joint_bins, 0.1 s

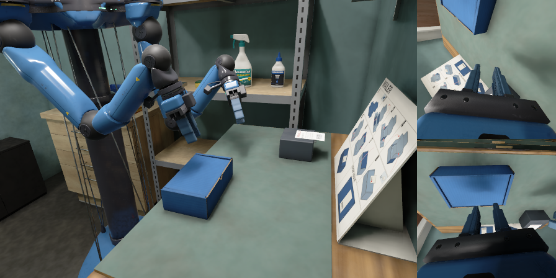R joints -40 36 98 3 -114 -6, 518 160 1052, 25 26 -93, -73 68 -1, 30. L joints 43 7 135 39 -111 35, 446 383 1037, 65 -20 -73, -57 51 -64, 30. Torso joints 668. Base. Camera 1115 -132 1320, -80 46 -39, 52 85 -5

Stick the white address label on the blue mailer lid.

128 128 128 128 128 128 82 128 128 128 128 128 128 80 128 128 138 119
